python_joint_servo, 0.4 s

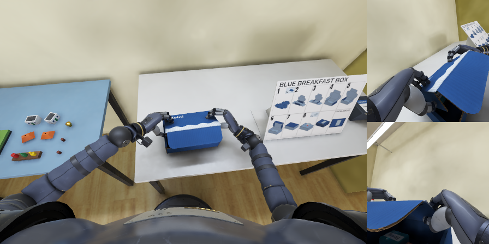R joints 3 13 -4 72 127 -57 -80, 508 -114 124, 26 90 -34, 67 8 73, 3, tips 12 35 123, 20 52 123, 4 55 122, -12 57 121, -28 58 110. L joints 9 40 -42 111 34 -28 27, 459 69 124, 12 -49 -86, -87 37 -34, 48, tips 15 -16 124, 21 -79 126, 4 -80 125, -12 -75 121, -28 -75 109. Torso joints 809. Base. Head 0 58. Camera 117 1 725, 53 0 -85, 0 -100 0
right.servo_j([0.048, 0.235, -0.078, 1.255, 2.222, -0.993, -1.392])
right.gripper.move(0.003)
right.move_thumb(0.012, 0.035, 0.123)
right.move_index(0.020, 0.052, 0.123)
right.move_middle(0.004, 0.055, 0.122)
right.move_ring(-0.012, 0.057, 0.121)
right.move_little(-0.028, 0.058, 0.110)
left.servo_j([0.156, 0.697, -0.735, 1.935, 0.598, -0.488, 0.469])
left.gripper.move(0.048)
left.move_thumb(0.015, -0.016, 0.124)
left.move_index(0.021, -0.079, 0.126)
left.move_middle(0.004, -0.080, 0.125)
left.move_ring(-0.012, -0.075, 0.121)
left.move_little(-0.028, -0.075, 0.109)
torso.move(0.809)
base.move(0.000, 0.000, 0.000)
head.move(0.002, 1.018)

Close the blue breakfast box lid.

right.servo_j([0.024, 0.246, -0.082, 1.290, 2.211, -0.957, -1.349])
right.gripper.move(0.009)
right.move_thumb(0.012, 0.032, 0.123)
right.move_index(0.020, 0.056, 0.123)
right.move_middle(0.005, 0.058, 0.122)
right.move_ring(-0.012, 0.062, 0.121)
right.move_little(-0.028, 0.061, 0.110)
left.servo_j([0.137, 0.696, -0.731, 1.935, 0.576, -0.476, 0.465])
left.gripper.move(0.050)
left.move_thumb(0.015, -0.015, 0.124)
left.move_index(0.021, -0.080, 0.126)
left.move_middle(0.004, -0.081, 0.125)
left.move_ring(-0.012, -0.076, 0.122)
left.move_little(-0.028, -0.077, 0.109)
